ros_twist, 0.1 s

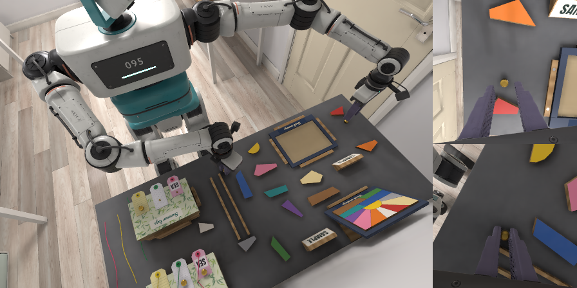R 381 149 815, 0 0 -100, 89 46 0, 14. L 376 690 854, 0 0 -100, 27 -96 0, 34. Base. Camera 680 73 1598, -47 10 -88, 36 93 -9

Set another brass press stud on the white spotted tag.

right_twist: {linear: {x: 0.002, y: -0.113, z: 0.155}, angular: {x: 0.00, y: -0.01, z: 0.76}}
right_gripper: {position: 0.000}
left_twist: {linear: {x: 0.000, y: 0.000, z: 0.000}, angular: {x: 0.00, y: 0.00, z: 0.00}}
left_gripper: {position: 0.034}
cmd_vel: {linear: {x: 0.000, y: 0.000}, angular: {z: 0.00}}
